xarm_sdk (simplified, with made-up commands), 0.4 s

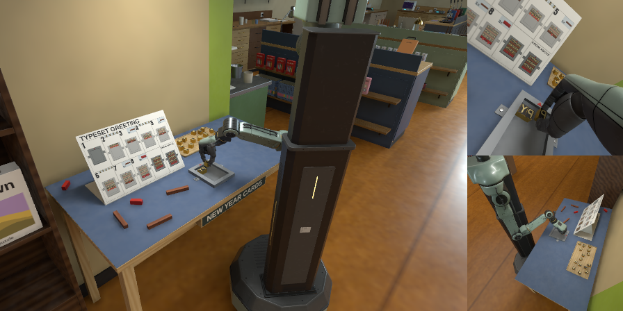R 150 415 60, 4 3 -100, 78 63 5, 10, tips 20 35 148, 21 74 150, 8 54 76, -13 51 67. Base. Camera -1082 460 835, 85 -12 -51, -11 -99 4
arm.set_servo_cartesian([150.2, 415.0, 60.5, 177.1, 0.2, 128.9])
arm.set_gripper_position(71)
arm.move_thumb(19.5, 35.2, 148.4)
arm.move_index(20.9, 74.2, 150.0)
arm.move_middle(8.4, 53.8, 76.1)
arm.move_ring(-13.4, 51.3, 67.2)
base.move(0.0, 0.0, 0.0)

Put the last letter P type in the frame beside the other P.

arm.set_servo_cartesian([149.7, 416.0, 40.9, 177.4, -0.2, 129.4])
arm.set_gripper_position(0)
arm.move_thumb(20.6, 48.1, 144.4)
arm.move_index(22.8, 61.2, 146.1)
arm.move_middle(8.3, 53.0, 76.7)
arm.move_ring(-13.3, 51.4, 67.1)
base.move(-0.3, 0.0, 0.0)
